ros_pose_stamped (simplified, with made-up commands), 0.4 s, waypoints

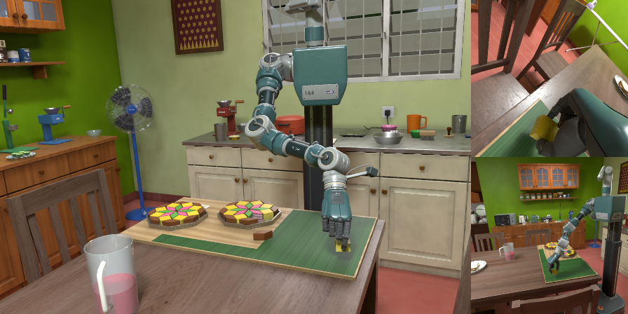R 630 103 821, -3 0 -100, 99 10 -3, 20, tips 15 21 124, 15 70 125, 6 44 71, -10 41 63, -21 39 57. Base. Camera 1658 109 1302, -94 -27 -22, -26 96 -6
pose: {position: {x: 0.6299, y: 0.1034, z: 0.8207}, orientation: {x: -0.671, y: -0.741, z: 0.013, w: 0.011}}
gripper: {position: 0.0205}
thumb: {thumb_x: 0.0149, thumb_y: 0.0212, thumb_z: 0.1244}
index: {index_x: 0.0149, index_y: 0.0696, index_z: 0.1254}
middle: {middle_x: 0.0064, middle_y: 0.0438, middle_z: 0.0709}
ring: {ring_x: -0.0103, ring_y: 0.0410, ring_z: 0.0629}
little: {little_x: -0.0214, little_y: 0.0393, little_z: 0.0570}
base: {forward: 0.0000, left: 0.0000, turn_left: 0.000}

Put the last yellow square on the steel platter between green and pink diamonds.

pose: {position: {x: 0.5752, y: 0.0370, z: 0.8407}, orientation: {x: -0.552, y: -0.832, z: 0.043, w: 0.033}}
gripper: {position: 0.0162}
thumb: {thumb_x: 0.0149, thumb_y: 0.0242, thumb_z: 0.1235}
index: {index_x: 0.0147, index_y: 0.0665, index_z: 0.1245}
middle: {middle_x: 0.0063, middle_y: 0.0438, middle_z: 0.0708}
ring: {ring_x: -0.0100, ring_y: 0.0406, ring_z: 0.0632}
little: {little_x: -0.0211, little_y: 0.0393, little_z: 0.0569}
base: {forward: -0.0004, left: 0.0005, turn_left: 0.000}
